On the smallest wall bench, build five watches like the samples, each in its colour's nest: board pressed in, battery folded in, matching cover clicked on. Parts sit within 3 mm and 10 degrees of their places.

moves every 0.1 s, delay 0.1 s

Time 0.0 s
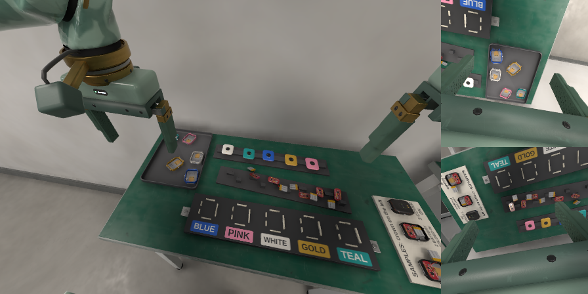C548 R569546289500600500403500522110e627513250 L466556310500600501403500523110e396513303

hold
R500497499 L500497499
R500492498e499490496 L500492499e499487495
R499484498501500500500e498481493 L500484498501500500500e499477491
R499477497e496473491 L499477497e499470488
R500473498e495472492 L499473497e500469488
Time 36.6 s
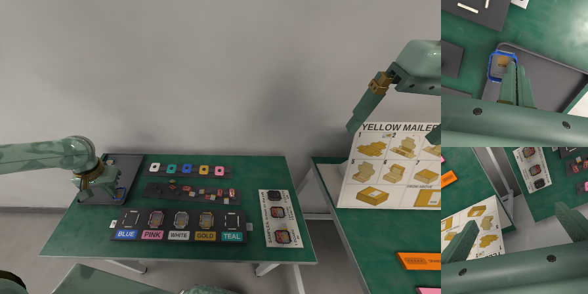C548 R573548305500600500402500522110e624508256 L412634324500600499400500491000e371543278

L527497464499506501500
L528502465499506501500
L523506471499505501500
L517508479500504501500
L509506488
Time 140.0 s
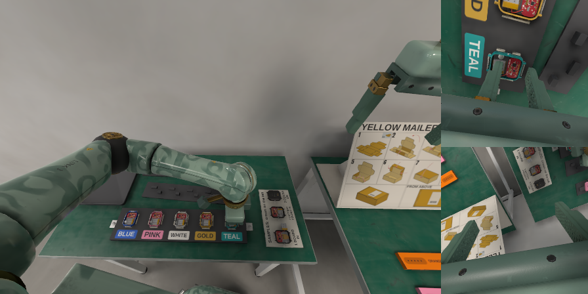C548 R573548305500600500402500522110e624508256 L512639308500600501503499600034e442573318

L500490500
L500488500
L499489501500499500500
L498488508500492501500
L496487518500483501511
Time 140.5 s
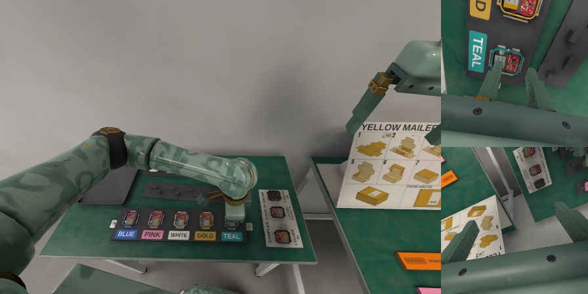C548 R573548305500600500402500522110e624508256 L511635309500600501502499600034e442570319

L493487529500472500500
L490489538500463500500
L490492543500458500500
L490496544500456500500
L489500546500455500500
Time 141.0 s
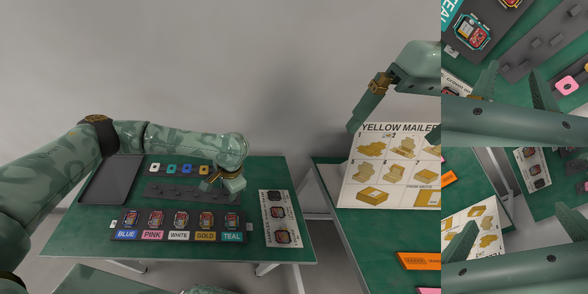C548 R573548305500600500402500522110e624508256 L508629327499600501445499583045e438563322

L489503545500456500500
L489506544501457500500
L490510541501459500500
L492512533501468500500
L495513523500477500500
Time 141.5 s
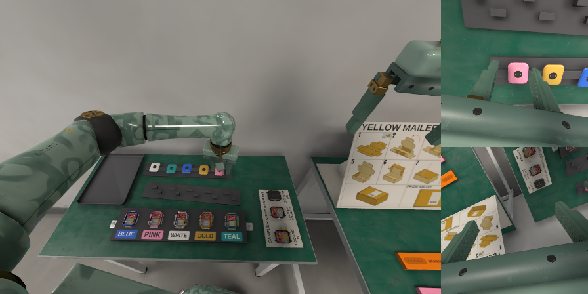C548 R573548305500600500402500522110e624508256 L503632347499600501404499527045e438561323

L498508512500488500500
L499503504501496500500
hold
hold
hold
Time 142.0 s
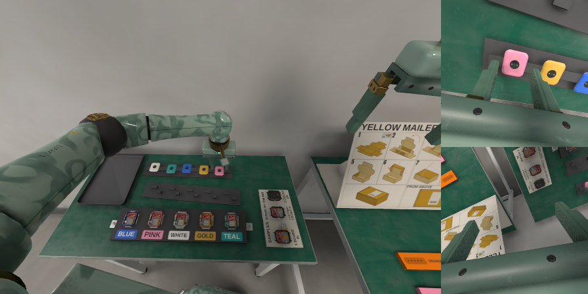C548 R573548305500600500402500522110e624508256 L501635354499600501400499505045e440563322

hold
L500505499
L500510499
L500512499499500500500
L500510500
L500507500
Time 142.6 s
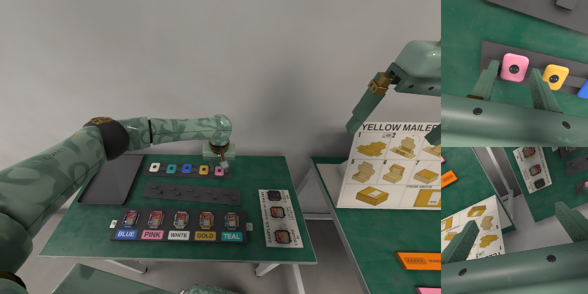C548 R573548305500600500402500522110e624508256 L501638354499600501400499506045e440565322

L500505499
hold
L500501500
L500501500500500500487
hold
hold
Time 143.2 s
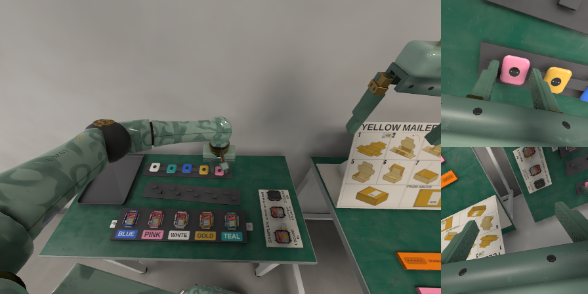C548 R573548305500600500402500522110e624508256 L501641354499600501400499506045e441566321

hold
hold
L500501500500500500495
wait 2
L499497499
L498491498
L492486493
L485484486
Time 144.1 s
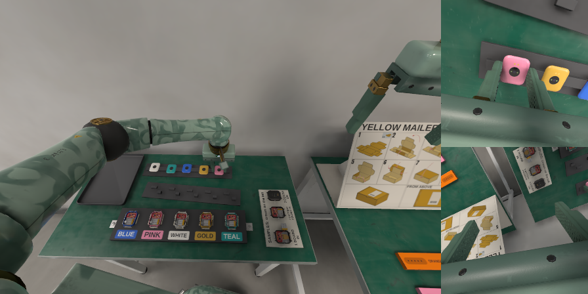C548 R573548305500600500402500522110e624508256 L501639354499600501400499506035e440565321

L474483477
L467484469
L460486462
L456488459
L453492457
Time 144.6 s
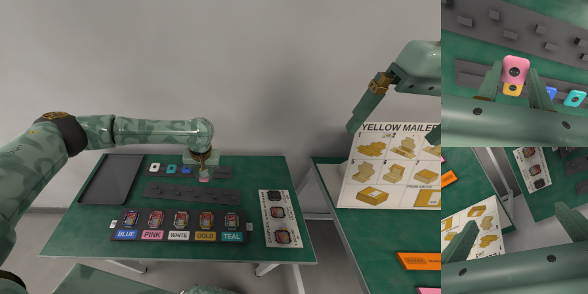C548 R573548305500600500402500522110e624508256 L488631341500600501400500506035e421560320

L453495456500499501500
L454499457
L455503458
L457506459
L462509464
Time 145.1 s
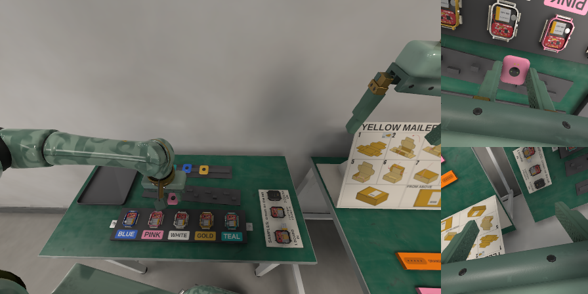C548 R573548305500600500402500522110e624508256 L462630317499600501400499505035e396556307

L471511472
L479512480
L488508489
hold
L500500500500499500500
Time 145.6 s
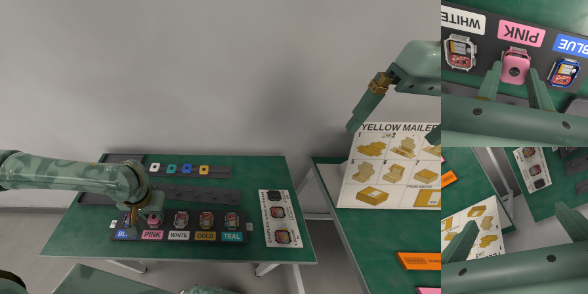C548 R573548305500600500402500522110e624508256 L450635306499600501400499505035e384556295

L500499500
L500499500
L500500500
L500502500500501500500
L500505500499501500500
L500506500
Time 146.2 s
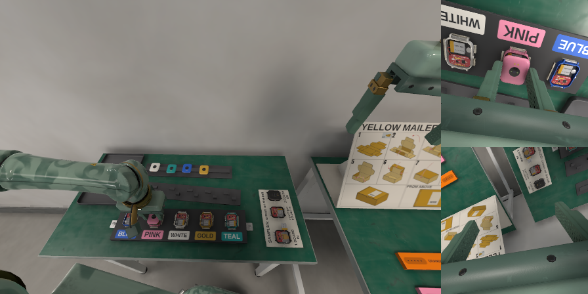C548 R573548305500600500402500522110e624508256 L450635306499600501400499504035e384556295

L500506499
L500505499
L500504499
hold
L500500500500500500510
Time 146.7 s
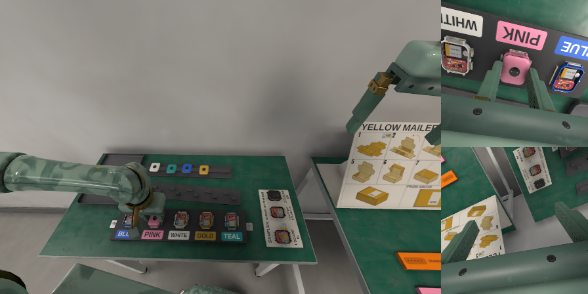C548 R573548305500600500402500522110e624508256 L450638306499600500400499505035e384557295

L500499500500500500507
hold
hold
hold
L500496500
L500492500
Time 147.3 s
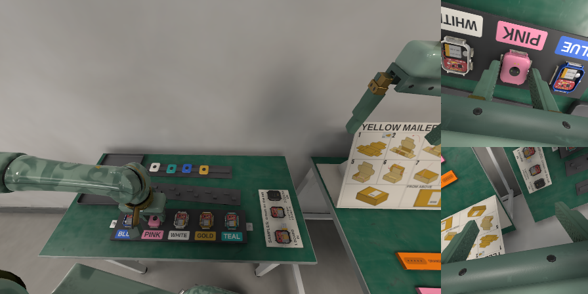C548 R573548305500600500402500522110e624508256 L450638306499600500400499505042e384557295

L500492500
L500495500
L500497500
hold
hold
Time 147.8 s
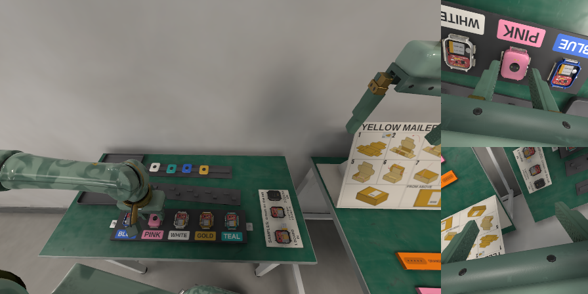C548 R573548305500600500402500522110e624508256 L450636306499600500400499505042e384556295

L500500500500500500460
L500500500500500500460
L500500499500500500470
hold
hold
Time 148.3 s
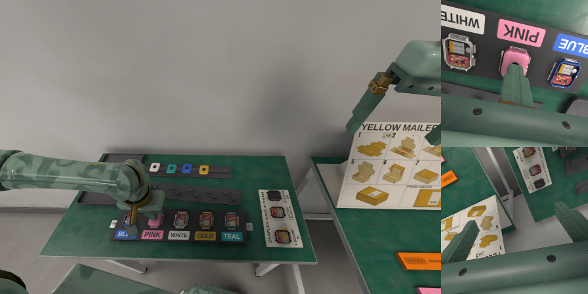C548 R573548305500600500402500522110e624508256 L450635306499600500400499505000e384556295

L500503500
L500506500
L500506500
L500504500
L500504499
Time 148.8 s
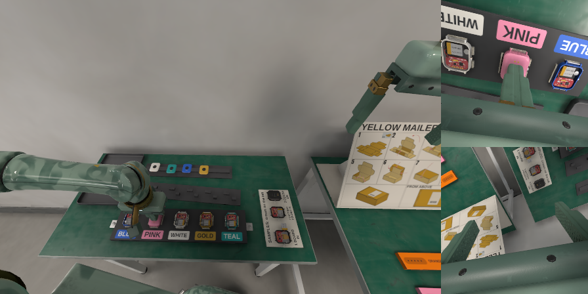C548 R573548305500600500402500522110e624508256 L450637306499600500400499505000e384557295

L500504499
L500506499
L500507499
L500508499
L499510499
hold
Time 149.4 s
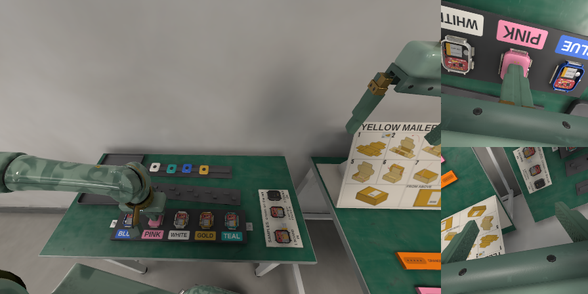C548 R573548305500600500402500522110e624509256 L450638306499600500400499505000e384558296

hold
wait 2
L499504499
L499498499
L499494499
L500489501
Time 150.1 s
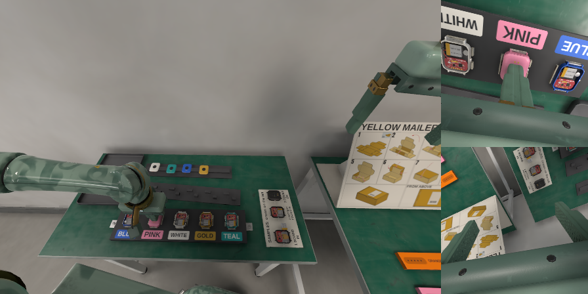C548 R573548305500600500402500522110e624508256 L450638306499600500400499505000e384557295

L501486509
L501485519500500500540
L502487531500500500540
L502488540500500500529
L503491547
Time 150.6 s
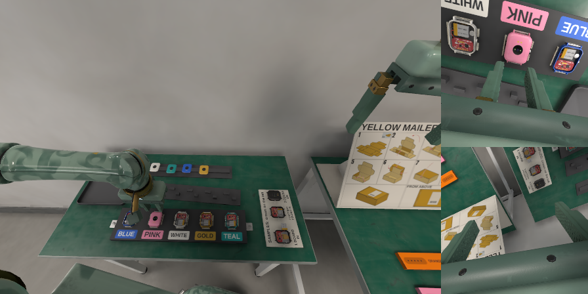C548 R573548305500600500402500522110e624508256 L450631313499600500400499505040e385554297

L503493553501501500500
L503499554
L503503554
L503507550
L502510545
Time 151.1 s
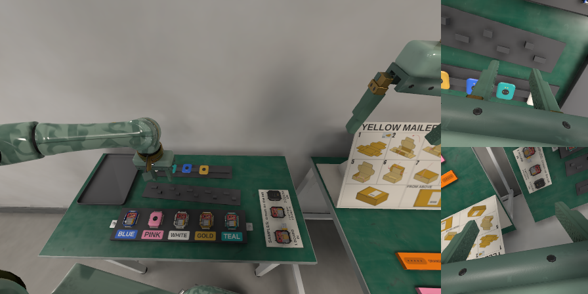C548 R573548305500600500402500522110e624508256 L452629340499600500400499506045e393554305

L502513535
L501513525
L500509513
L500504504
L500501500
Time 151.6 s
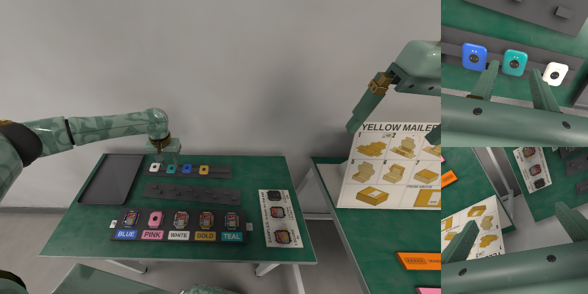C548 R573548305500600500402500522110e624508256 L453635357499600500400499506045e402558311

hold
L499501499500500500500
L499505499
L499510499
L500511499500500499500
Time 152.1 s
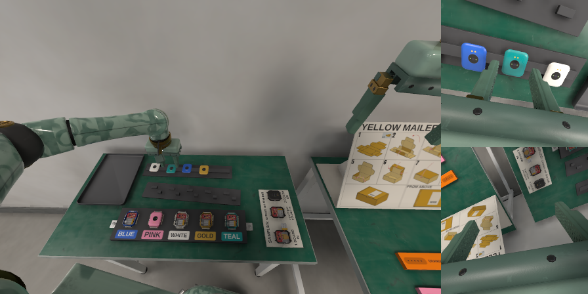C548 R573548305500600500402500522110e624508256 L453635357499600500400499506045e402559311

L500510499
L500508500
L500506500
hold
L500502499500500500487
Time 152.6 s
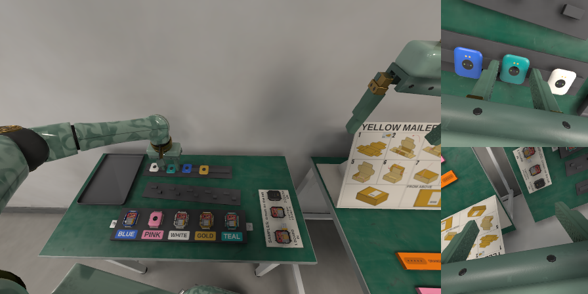C548 R573548305500600500402500522110e624508256 L453641357500600500400500506045e403561311

hold
hold
hold
L502502499500500500495
hold
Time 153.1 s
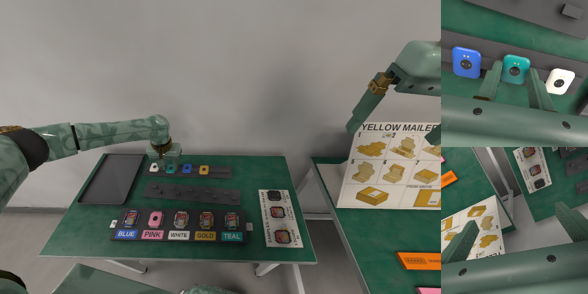C548 R573548305500600500402500522110e624508256 L452641357499600501400499506036e403561311

hold
hold
L501497499
L502492498
L507487493e497491502
L514485486
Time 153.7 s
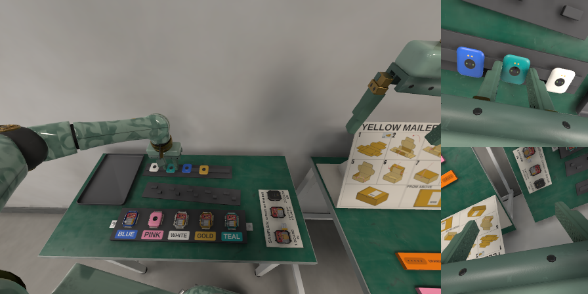C548 R573548305500600500402500522110e624508256 L453639356499600501400499505035e403561311

L524484478
L532485472
L538487467
L542489463
L543491461
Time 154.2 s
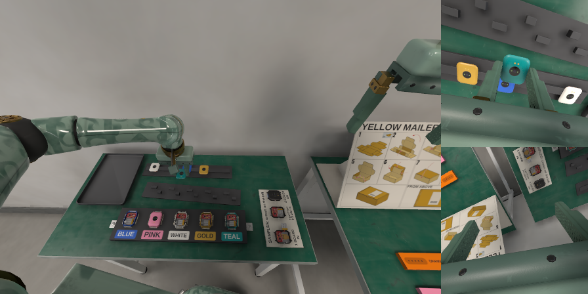C548 R573548305500600500402500522110e624508256 L468631343499600501400499505035e405557313

L544493461500499500500
L544496461
L544498461
L544501461
L543504462
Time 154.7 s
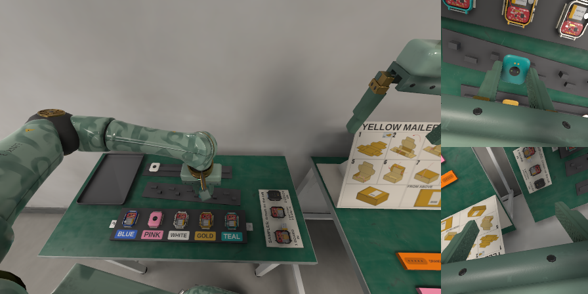C548 R573548305500600500402500522110e624508256 L491629322499600501400499504035e420558320

L540506464
L536508468500499500500
L528510475
L520510482
L510507490
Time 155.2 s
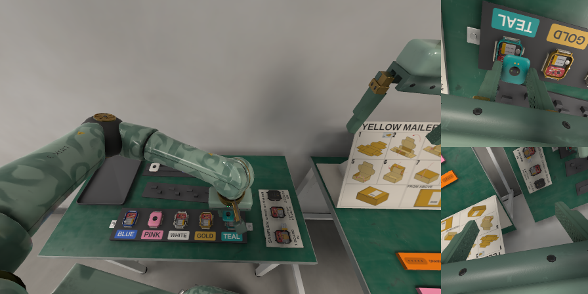C548 R573548305500600500402500522110e624508256 L509634307498600502400498504035e441563322

L503502496
hold
hold
L500503500500500499500
L500506500
L500507500
